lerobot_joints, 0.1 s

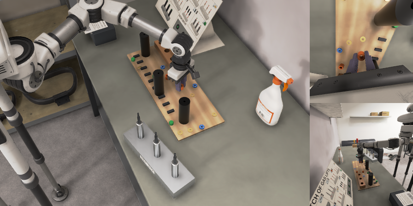R joints -37 97 102 92 84 78 11, 783 -80 85, 0 0 -100, -91 -42 0, 20. Torso joints 658. Base. Camera 318 -953 1209, 23 58 -78, 91 -42 -4
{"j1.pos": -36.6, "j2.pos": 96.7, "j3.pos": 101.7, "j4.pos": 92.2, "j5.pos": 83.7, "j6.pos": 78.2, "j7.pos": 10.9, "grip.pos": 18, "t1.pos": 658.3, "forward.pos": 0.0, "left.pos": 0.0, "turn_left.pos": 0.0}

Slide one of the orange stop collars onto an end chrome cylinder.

{"j1.pos": -35.3, "j2.pos": 100.3, "j3.pos": 98.3, "j4.pos": 94.7, "j5.pos": 80.2, "j6.pos": 81.2, "j7.pos": 7.3, "grip.pos": 0, "t1.pos": 658.2, "forward.pos": 0.0, "left.pos": 0.0, "turn_left.pos": 0.0}
